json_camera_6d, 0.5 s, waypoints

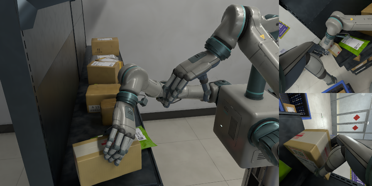R -84 160 650, -61 78 14, 41 46 -78, 85, tips 16 -8 122, 21 97 121, 4 87 123, -12 87 119, -28 89 104. L 123 14 608, 0 90 43, 99 -6 12, 93, tips 15 10 122, 21 -103 119, 4 -105 123, -13 -106 119, -28 -102 98. Camera 534, 0 -90 -43
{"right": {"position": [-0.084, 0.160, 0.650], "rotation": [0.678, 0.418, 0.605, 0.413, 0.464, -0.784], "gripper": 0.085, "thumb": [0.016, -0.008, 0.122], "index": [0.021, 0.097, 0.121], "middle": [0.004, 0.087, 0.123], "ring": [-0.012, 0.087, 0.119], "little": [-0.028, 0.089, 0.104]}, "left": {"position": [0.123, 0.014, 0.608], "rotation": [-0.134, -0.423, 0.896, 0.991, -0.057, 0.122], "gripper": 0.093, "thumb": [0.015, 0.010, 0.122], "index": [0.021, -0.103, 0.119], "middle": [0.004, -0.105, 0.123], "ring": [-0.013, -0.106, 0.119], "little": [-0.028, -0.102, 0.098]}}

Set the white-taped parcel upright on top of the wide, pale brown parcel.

{"right": {"position": [-0.091, 0.056, 0.695], "rotation": [0.692, 0.427, 0.583, 0.375, 0.478, -0.795], "gripper": 0.070, "thumb": [0.013, 0.022, 0.124], "index": [0.021, 0.085, 0.123], "middle": [0.004, 0.074, 0.121], "ring": [-0.012, 0.086, 0.119], "little": [-0.028, 0.090, 0.104]}, "left": {"position": [0.124, 0.013, 0.609], "rotation": [-0.134, -0.423, 0.896, 0.991, -0.056, 0.122], "gripper": 0.093, "thumb": [0.015, 0.010, 0.122], "index": [0.021, -0.103, 0.119], "middle": [0.004, -0.105, 0.123], "ring": [-0.013, -0.106, 0.119], "little": [-0.028, -0.102, 0.098]}}
